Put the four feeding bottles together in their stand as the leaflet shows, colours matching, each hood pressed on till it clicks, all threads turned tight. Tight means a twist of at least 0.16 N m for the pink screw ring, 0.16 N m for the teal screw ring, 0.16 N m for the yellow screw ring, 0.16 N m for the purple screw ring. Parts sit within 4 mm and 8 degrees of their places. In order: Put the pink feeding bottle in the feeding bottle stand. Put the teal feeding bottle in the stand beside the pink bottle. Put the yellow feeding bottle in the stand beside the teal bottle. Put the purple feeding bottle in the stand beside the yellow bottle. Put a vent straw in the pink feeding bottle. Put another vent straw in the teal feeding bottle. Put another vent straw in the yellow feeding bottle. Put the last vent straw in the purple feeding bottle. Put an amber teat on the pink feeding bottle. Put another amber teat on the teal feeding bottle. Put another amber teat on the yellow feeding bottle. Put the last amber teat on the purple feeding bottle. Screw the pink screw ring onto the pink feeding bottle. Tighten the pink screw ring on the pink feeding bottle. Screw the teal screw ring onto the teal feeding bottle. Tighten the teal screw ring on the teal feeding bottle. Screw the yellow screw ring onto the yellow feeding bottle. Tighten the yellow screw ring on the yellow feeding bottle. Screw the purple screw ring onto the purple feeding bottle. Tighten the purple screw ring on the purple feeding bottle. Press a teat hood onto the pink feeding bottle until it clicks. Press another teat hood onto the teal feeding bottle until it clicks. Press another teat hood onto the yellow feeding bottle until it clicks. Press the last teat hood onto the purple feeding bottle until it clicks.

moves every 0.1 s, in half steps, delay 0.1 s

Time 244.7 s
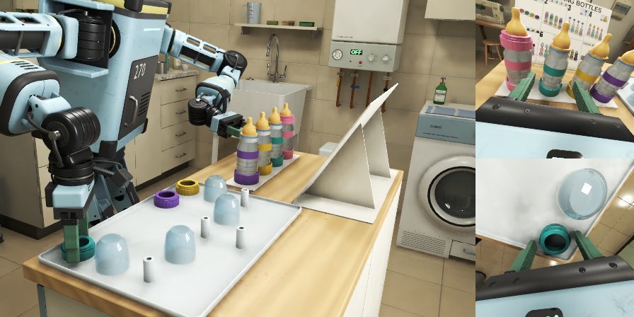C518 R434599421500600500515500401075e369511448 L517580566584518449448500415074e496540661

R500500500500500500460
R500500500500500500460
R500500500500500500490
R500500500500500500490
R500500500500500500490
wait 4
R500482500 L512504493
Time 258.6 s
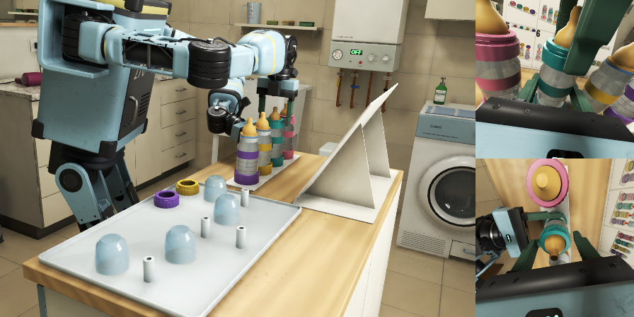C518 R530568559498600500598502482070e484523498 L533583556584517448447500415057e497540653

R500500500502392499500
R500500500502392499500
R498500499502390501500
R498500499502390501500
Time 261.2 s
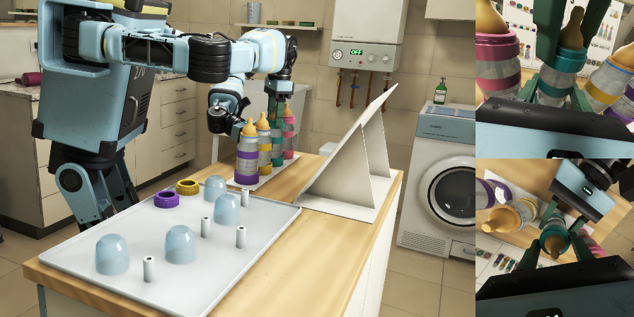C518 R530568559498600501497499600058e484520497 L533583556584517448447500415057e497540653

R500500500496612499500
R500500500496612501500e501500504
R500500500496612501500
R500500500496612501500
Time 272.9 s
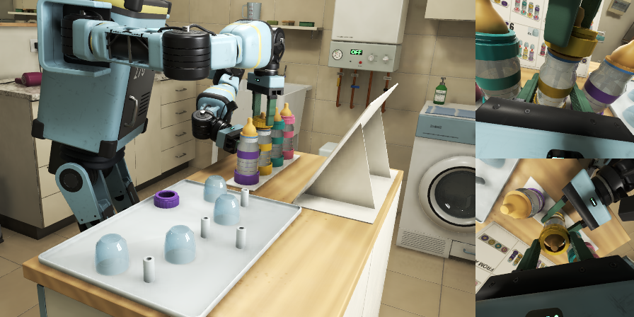C518 R520565539501600501450500587057e474518477 L523583537584518449448500415057e494545635

R500526500
R498526499
hold
hold
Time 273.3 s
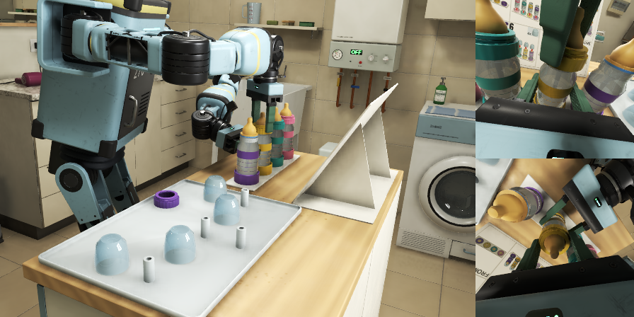C518 R520568539501600501450500587057e474519477 L523583537584518448448500415057e493545635

R501508498
R502506499
R502506501
R504508501
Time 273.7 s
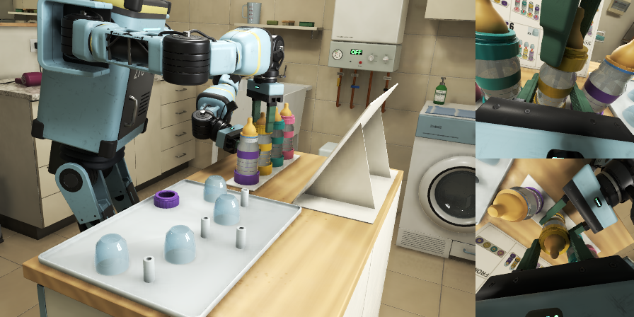C518 R520568539501600501450500587057e474519477 L523583537584518448448500415057e494545635

R504510501
R502512501
R500514500
R500516500
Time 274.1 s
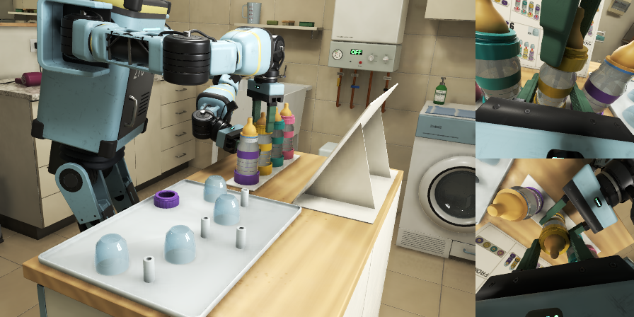C518 R520568539501600501450500587057e474519477 L523583537584518448448500415057e494545635

L500498500501500498500
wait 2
R502516499500546500500e499502498
R501516498500592500500e499504498
R500516500500612500500e499508498
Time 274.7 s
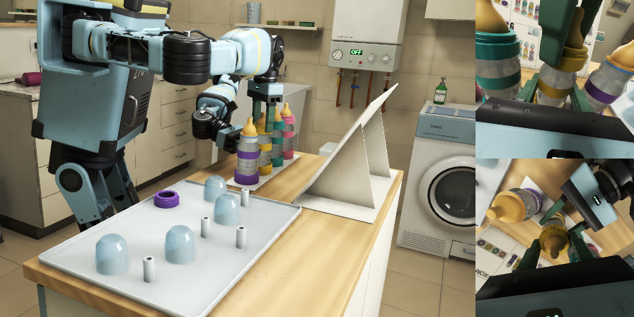C518 R520568539501600501471500596057e474518477 L523583537584518448448500415057e494545635

R500516500500614500500e500510500
R502514501502612501500e500510500
R502514501502612501500e500512500
R502514501502614501500e499512502
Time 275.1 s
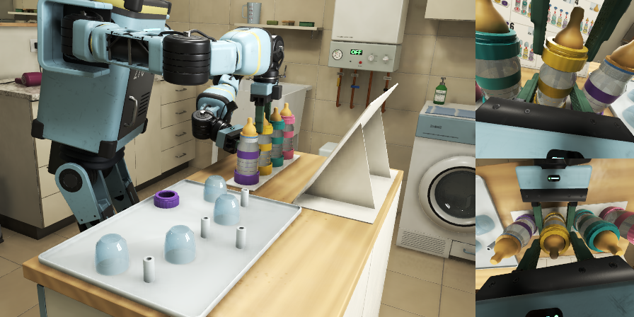C518 R520568539501600501551499586057e474519477 L523583537584518449448500415057e494545635

R502514501502614501500e498510501
R502514501502614501500e498510501
R501512502502614501500e500510500
R501512502502612501500e500512500
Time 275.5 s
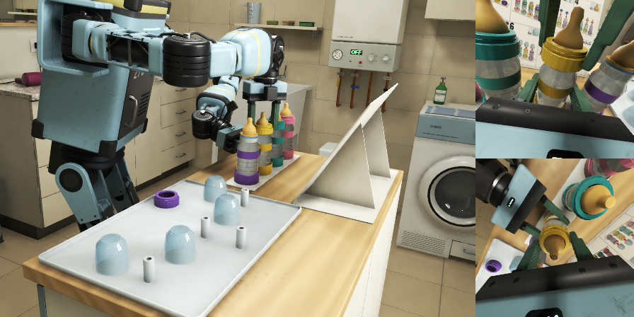C518 R520568539501600500598499519057e474520477 L523583537584518449448500415057e494545635

R502512501502614501500e500512500
R502512501502614501500e498510499
R502510501502614501500
R502510501502614501500
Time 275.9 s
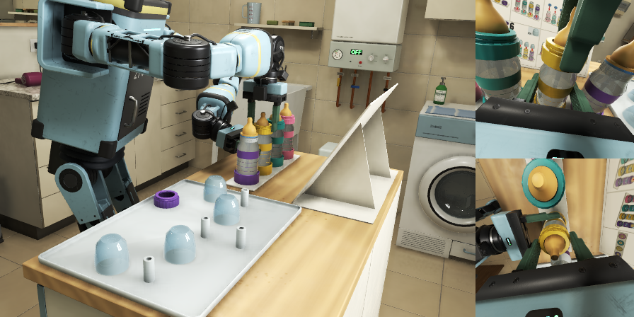C518 R520568539501600500580500440057e474521478 L523583537584518449448500415057e494545635

R502510501502612499500
R502510501502612499500e498508499
R502508501502614501500e500504500
R502508501502614501500
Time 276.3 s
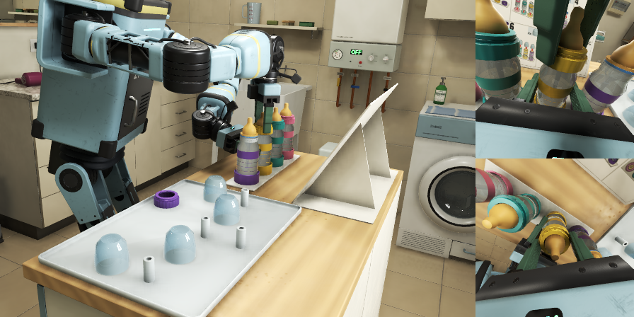C518 R520568539501600500509500400057e474523478 L523583537584518449448500415057e494545635

R502508501502614501500
R502508501502612501500
R502506501500614500500e498508499
R502506501500614500500
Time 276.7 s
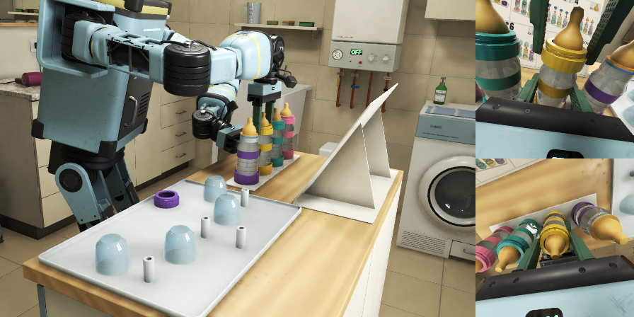C518 R520568539501600500432501427057e474524478 L523583537584518449448500415057e494545635

R502506501501606498500
R500506500501568498500
hold
hold
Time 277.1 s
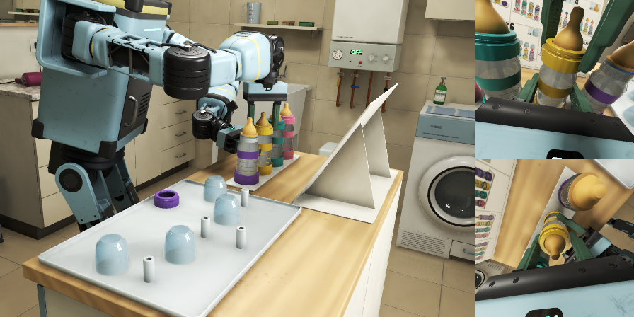C518 R520568539501600500402501479057e474526478 L523583537584518449448500415057e494545635

hold
R502506501500502500513
hold
hold
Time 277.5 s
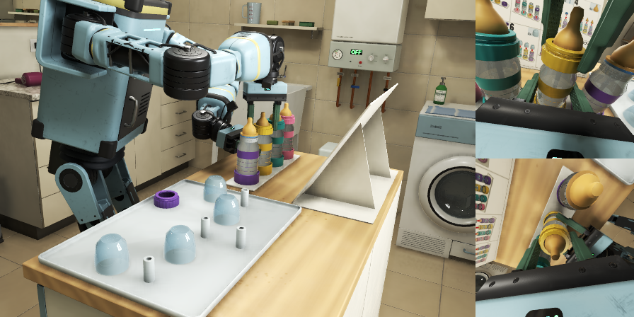C518 R520569539501600500402501480070e474526478 L523583537584517448448500415057e494545635

hold
R500500500500476500500
R500500500500432500500e499490496
R500500500500402500500
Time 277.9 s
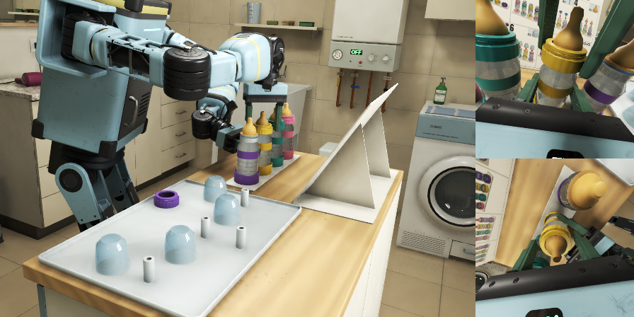C518 R520569539501600500406501467070e474525478 L523583537584517448448500415057e494545635

R500498500500392500500
R500500500500390500500
R500500500500392500500e499490498
R500502500500390500500
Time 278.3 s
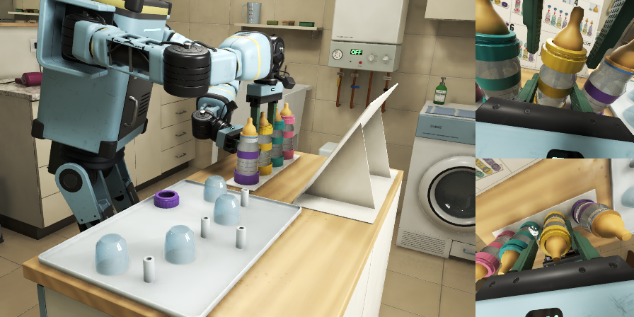C518 R520569539501600501459501409070e474524478 L523583537584517449448500415057e494545635

R500500500500390500500
R500502500500392500500
R500500500500392500500
R500500500498392499500e500490500
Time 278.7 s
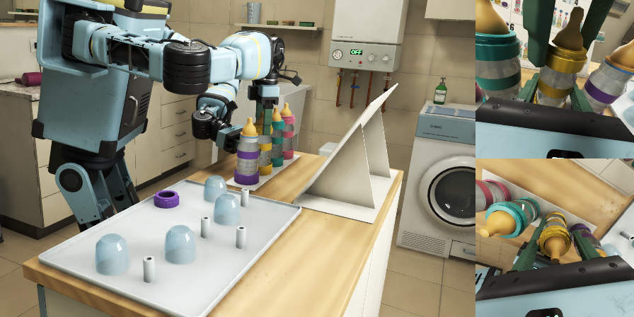C518 R520569539501600501538501408070e474523478 L523583537584517449448500415057e494545635

R500500500498392499500
R499500502500392500500
R500502500500392500500
R500500500501392498500e501492498
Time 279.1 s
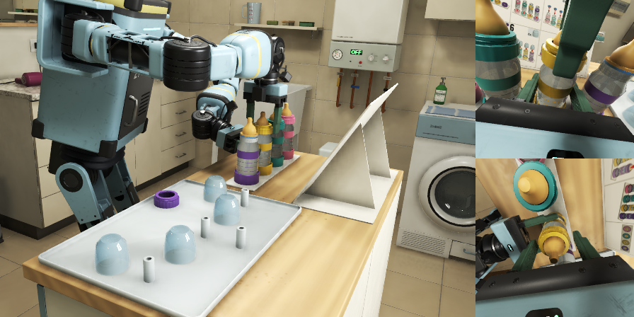C518 R520569540501600501594500465070e474522478 L523583537584517449448500415057e494545635

R500500500501392498500 L500500500
R500500500500390500500
R500500500498390499500
R500500500498392499500
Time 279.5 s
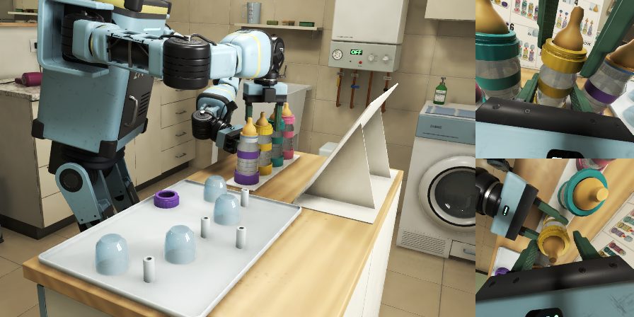C518 R520569540501600501590499544070e474521477 L523583537584517449448500415057e494545635

R498500499500392500500e501492498
R498500499500392500500
R500500500500392500500
R500500500500392500500
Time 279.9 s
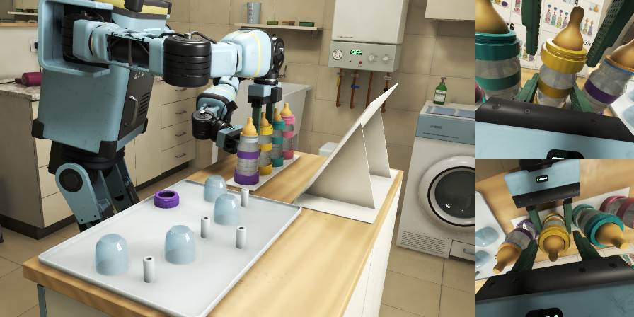C518 R520569540501600501529499596070e474520477 L523583537584517449448500415057e494545635

R500500500501392498500
R501500498501416498500e499492498
R501500498500458500500
hold
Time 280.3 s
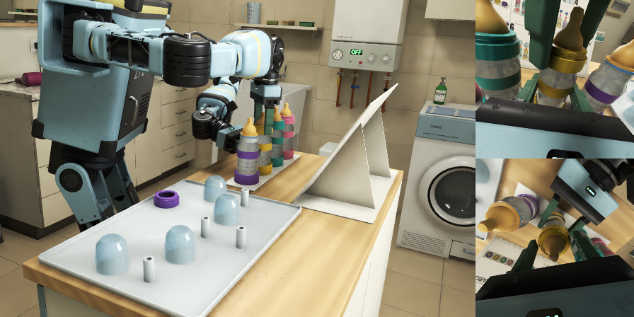C518 R520569539501600501463500593070e474519477 L523583537584517449448500415057e494545635

hold
hold
R500500500500500500495
hold
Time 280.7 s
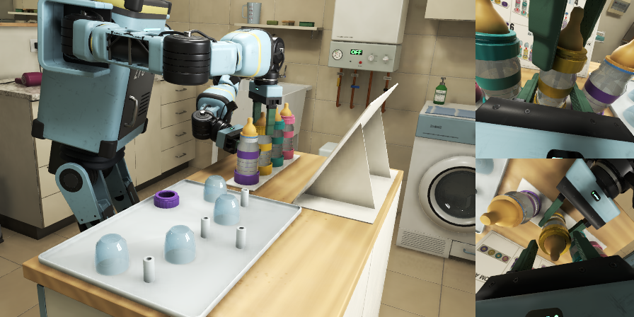C518 R520569539501600501461499592069e474519477 L523583537584517449448500415057e494545635

hold
R500500500500502500495
hold
R500500500500500500495
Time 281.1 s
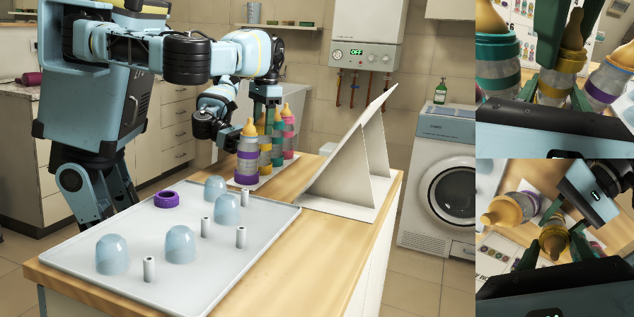C518 R520569539501600501462499592060e474519477 L523583537584517449448500415057e494545635

hold
hold
R500500500500524500500
R500500500500570500495
R500500500500600500500
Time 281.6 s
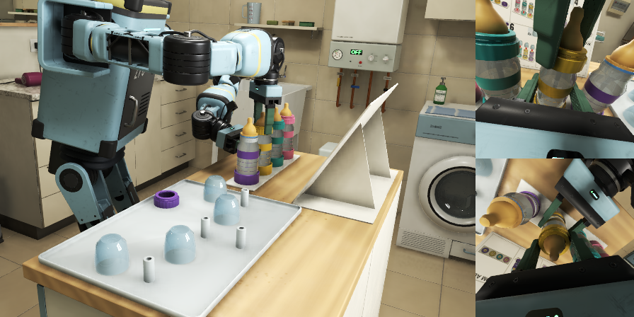C518 R520569539501600501475499597058e474519477 L523583537584517448448500415057e494545635

R500500500500610500500e500500500
R499500502500612500500
R499500502500612500500
R499500502500612500500
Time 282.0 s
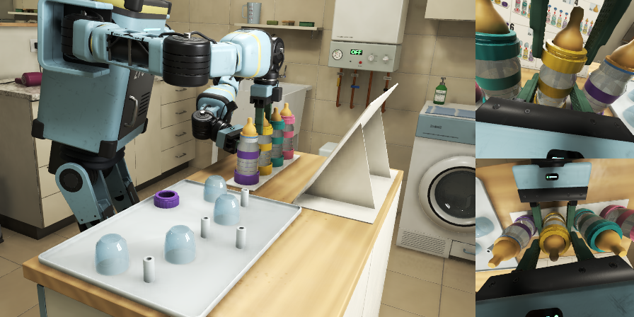C518 R520569539501600501554499584058e474520477 L523583537584517448448500415057e494545635

R499500502502612501500e502502501
R499500502502612501500
R501500502502610501500
R501500502502612501500e501502502
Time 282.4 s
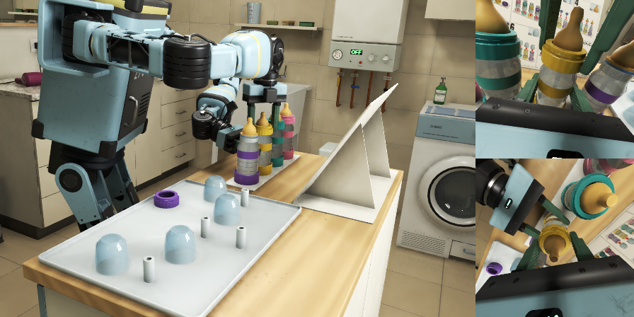C518 R520569539501600500599499516058e474521477 L523583537584517449448500415057e494546635

R501500502502612501500
R501500502502612501500
R501500502502612501500
R501500502502612501500e499502502
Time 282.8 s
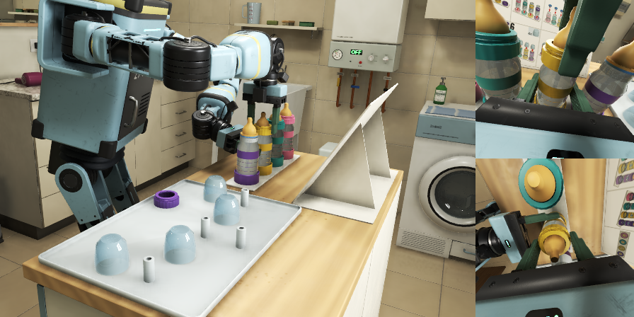C518 R520569539501600500578499438058e474523477 L523583537584518449448500415057e494545635

R501500502502612501500
R502500501502612501500
R502502501502612501500
R502500501502612501500e500504500
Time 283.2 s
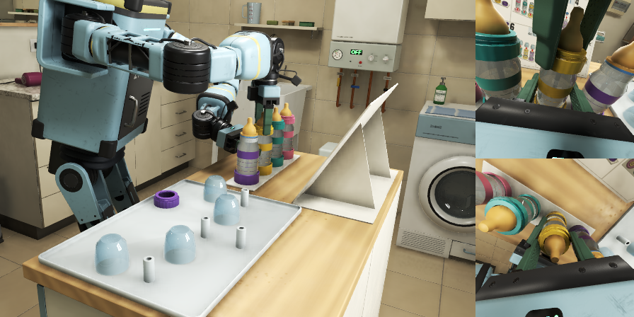C518 R520569539501600500506500400058e474524478 L523583537584518449448500415057e494545635

R502500501500612500500
R502500501501612498500
R502500501501612498500
R502500499501612498500e498504499
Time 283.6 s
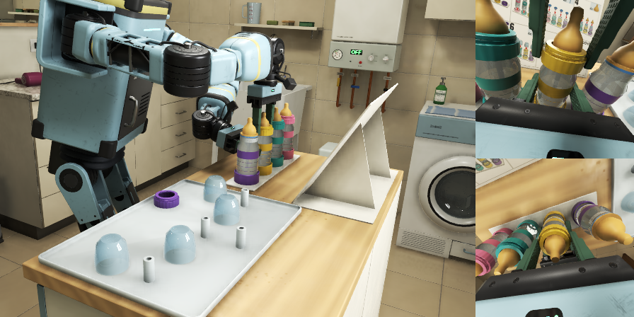C518 R520570540501600500423501436058e474526478 L523583537584518448447500415057e494545635

R502500499500614500500
R502500501502590501500
R502502501502546499500
R500500500501514498500
